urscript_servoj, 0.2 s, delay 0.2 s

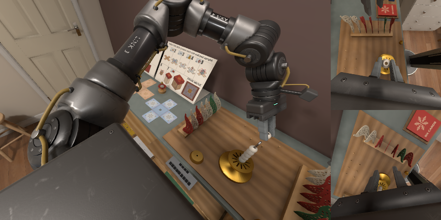R joints 128 19 -121 107 -67 26 43, 514 -182 245, 6 -6 -100, -77 -64 0, 38. L joints 117 18 -114 100 -35 32 -99, 496 -6 246, -15 -52 -84, -96 29 -1, 22. Torso joints 757. Base. Camera 105 58 594, 48 50 -72, 72 -69 0
servoj([2.2343, 0.3358, -2.1142, 1.8640, -1.1693, 0.4467, 0.7584]) # right
rq_move(167) # right
servoj([2.0423, 0.3124, -1.9895, 1.7510, -0.6093, 0.5658, -1.7309]) # left
rq_move(203) # left
set_torso([0.757])
set_base([0.000, 0.000, 0.0000])

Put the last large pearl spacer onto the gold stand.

servoj([2.0533, 0.4909, -2.1697, 1.7784, -1.1466, 0.3414, 1.1854]) # right
servoj([2.0594, 0.3419, -1.9621, 1.8489, -0.6109, 0.5283, -1.6749]) # left
rq_move(254) # left
set_base([0.000, 0.000, 0.0002])
